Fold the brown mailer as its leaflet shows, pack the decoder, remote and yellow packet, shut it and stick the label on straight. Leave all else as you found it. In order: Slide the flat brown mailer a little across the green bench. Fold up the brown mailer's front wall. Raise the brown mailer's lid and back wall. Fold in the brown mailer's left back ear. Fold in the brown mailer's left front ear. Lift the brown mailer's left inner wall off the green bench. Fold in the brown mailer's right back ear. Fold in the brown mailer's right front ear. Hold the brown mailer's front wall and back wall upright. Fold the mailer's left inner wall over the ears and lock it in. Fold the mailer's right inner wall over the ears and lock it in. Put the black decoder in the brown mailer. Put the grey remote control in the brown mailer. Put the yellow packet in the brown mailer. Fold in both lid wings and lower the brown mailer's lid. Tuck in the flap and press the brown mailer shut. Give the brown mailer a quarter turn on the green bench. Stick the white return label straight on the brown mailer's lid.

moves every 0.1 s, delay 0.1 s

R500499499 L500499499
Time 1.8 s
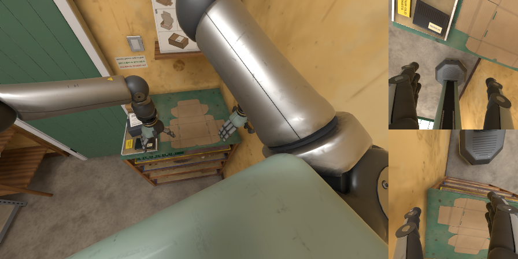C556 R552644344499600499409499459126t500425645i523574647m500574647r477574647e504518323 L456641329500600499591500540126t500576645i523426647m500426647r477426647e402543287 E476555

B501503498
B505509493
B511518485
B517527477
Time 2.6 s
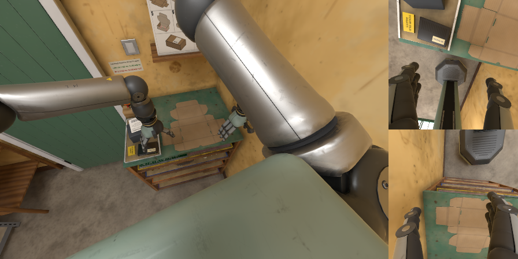C556 R551644344499600499409499459126t500425645i523574647m500574647r477574647e503518324 L455641329500600499591500540126t500576645i523426647m500426647r477426647e401543287 E476555

B535555454
B536557452
B536557452
B535555453
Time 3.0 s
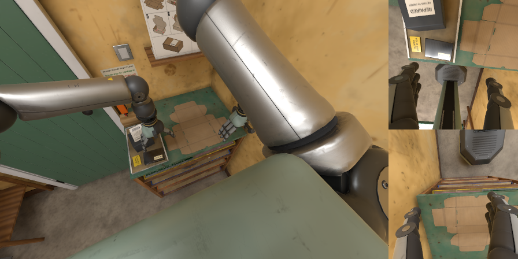C556 R552644344499600499409499459126t500425645i523574647m500574647r477574647e504518324 L456641329500600499591500540126t500576645i523426647m500426647r477426647e402543287 E476555

B534552456
B530548460
B527544464
B522537469
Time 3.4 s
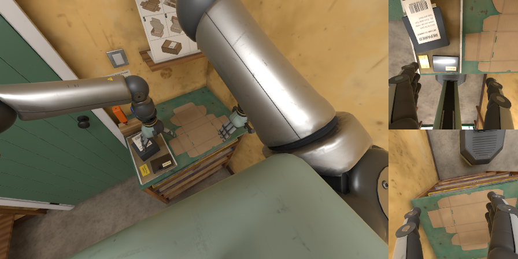C556 R552644344500600499409499460126t500425645i523574647m500574647r477574647e505518323 L456641329501600499591500540126t500576645i523426647m500426647r477426647e403543286 E476555

B518529475
B513521482
B507512490
hold
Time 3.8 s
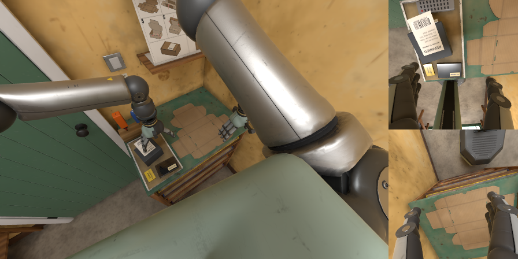C556 R553644344500600499409499460126t500425645i523574647m500574647r477574647e505518323 L456641328501600499591500540126t500576645i523426647m500426647r477426647e403543286 E476555

hold
hold
R501500501
R500501505502498500500
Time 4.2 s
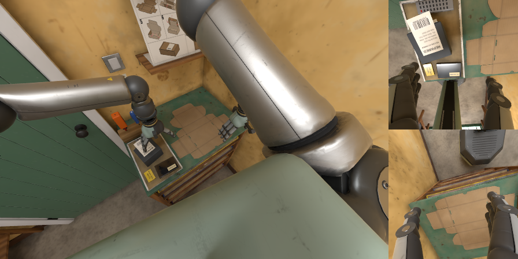C556 R552644344499600499409499460126t500425645i523574647m500574647r477574647e503518324 L456641329500600499591500540126t500576645i523426647m500426647r477426647e401543287 E476555

R503503511505496499500e498510503
R508505516507494499500e495516505
R511507522510491498500e496522507
R514507528513489498500e497525508
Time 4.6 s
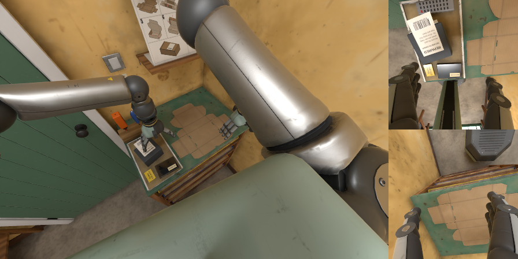C556 R556647353501599512414507450126t500425645i523574647m500574647r477574647e503524326 L456641329500600499591500540126t500576645i523426647m500426647r477426647e402543287 E476555

R516507533515487497500e497531508
R516507538516484496500e496537508
R514506540517481494500e495540506
R512504540519478494500e498541505
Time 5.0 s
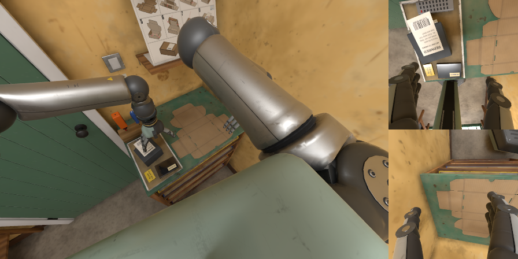C556 R563650369502595532427523436126t500425645i523574647m500574647r477574647e501539329 L456641329500600499591500540126t500576645i523426647m500426647r477426647e402543287 E476555

R508502540520476493500e498545505
R505500539520474492500e498550501
R498500536520473492500e499552497
R492500531520472492500e501553494
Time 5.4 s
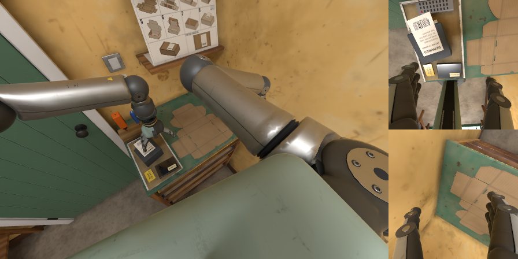C556 R564651388493580560464554424126t500425645i523574647m500574647r477574647e501559330 L456641329500600499591500540126t500576645i523426647m500426647r477426647e402543286 E476555

R485499526520471493500e503551492
R479501519519471493500e504549489
R476502512518472494500e505547487
R472503505517473496500e506545486
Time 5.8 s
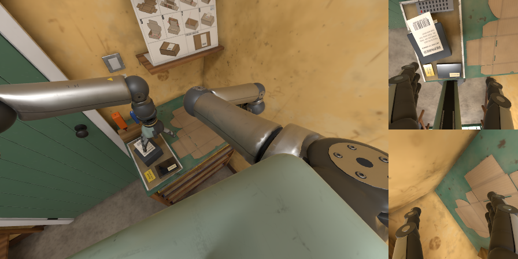C556 R557651397475565571497573432126t500425645i523574647m500574647r477574647e503581325 L456641329500600499591500540126t500576645i523426647m500426647r477426647e402543286 E476555

R471504499516475498500e507540485
R471505495515478499500e506533484
R472506491513480500500e506529485
R475505488511483501500e507525486
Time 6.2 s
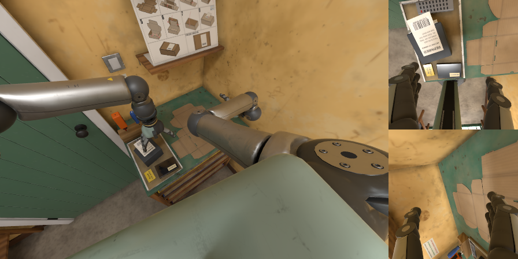C556 R542654395449550570521586454126t500425645i523574647m500574647r477574647e506598317 L456641329500600499591500540126t500576645i523426647m500426647r477426647e402543286 E476555

R479504487509486501500e507520488
R482504488508488501500e506516490
R486503490506491501500e505512493
R490502492504494502500e504508495
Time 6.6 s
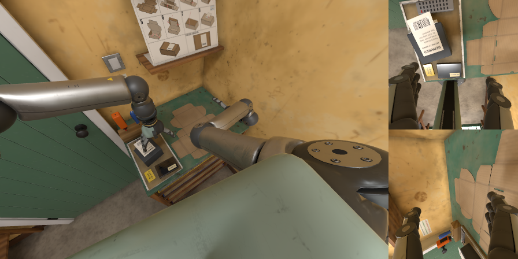C556 R535655392439543566527590466126t500425645i523574647m500574647r477574647e508606311 L456641329500600499591500540126t500576645i523426647m500426647r477426647e402543287 E476555

R495500495502497501500e503503499
Re501500501
R500499498
hold
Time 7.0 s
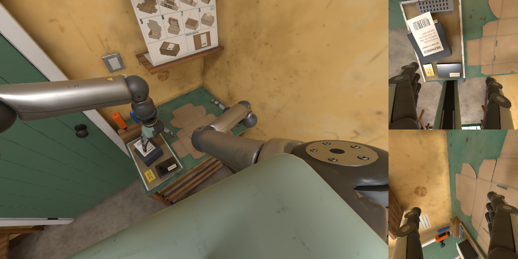C556 R534656391436541565527591469126t500425645i523574647m500574647r477574647e509607310 L456641329500600499591500540126t500576645i523426647m500426647r477426647e402543287 E476555

hold
hold
hold
R500497497
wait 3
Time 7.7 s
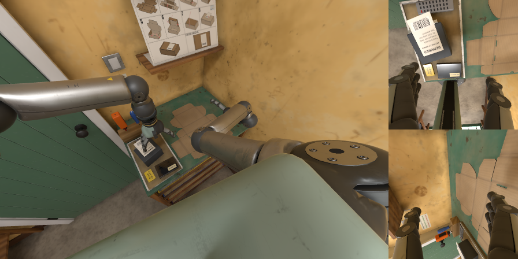C556 R534655390436541565527591469126t500425645i523574647m500574647r477574647e508608310 L456641329500600499591500540126t500576645i523426647m500426647r477426647e402543287 E476555

R500498499501500500500
R500498500502498499500
R501496502503496496500
R503495504505494492500
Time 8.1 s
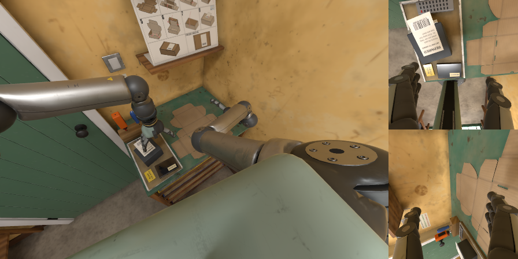C556 R534655391435542564532591473126t500425645i523574647m500574647r477574647e509608310 L456641329500600499591500540126t500576645i523426647m500426647r477426647e402543287 E476555

R504493507507492489500
R504491509509489486500
R504489511511486483500
R504488512512483480500
